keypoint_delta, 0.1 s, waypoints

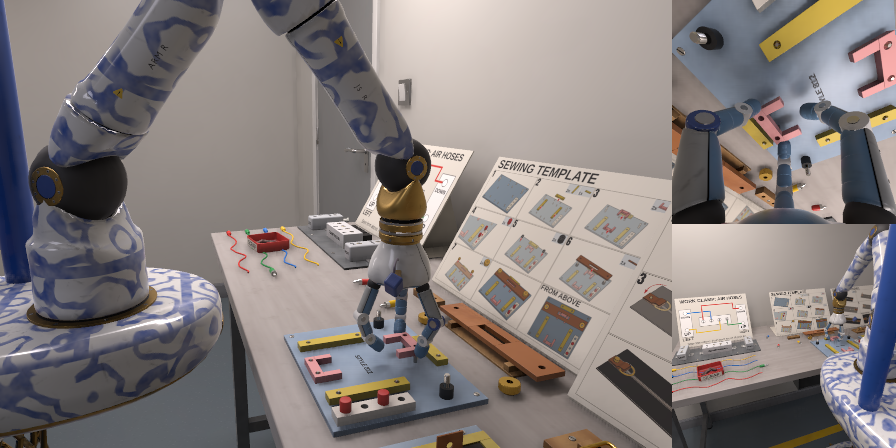R 88 321 649, 0 100 0, -74 0 67, 55, tips 0 -38 147, 25 14 145, -34 20 147. Base. Camera 360, 0 22 97, 100 0 0

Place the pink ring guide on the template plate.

R500505500489500509511501491t500506499i501501500m506492498
